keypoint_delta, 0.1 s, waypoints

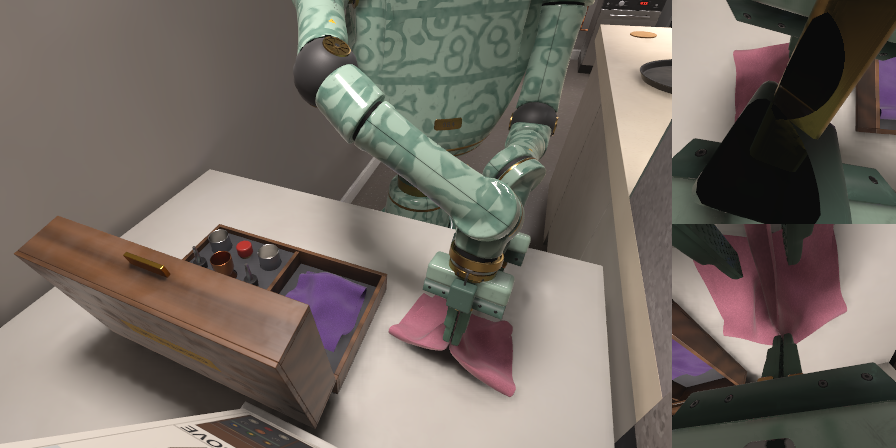R 155 513 339, -12 97 -22, 86 -1 -51, 2. L 208 518 420, -29 84 -47, -85 0 52, 38. Base. Camera 584, -3 64 77, 100 5 0

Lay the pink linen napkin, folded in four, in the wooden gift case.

R500500500504500498496500502 L500508498498499502498501502 B500500500
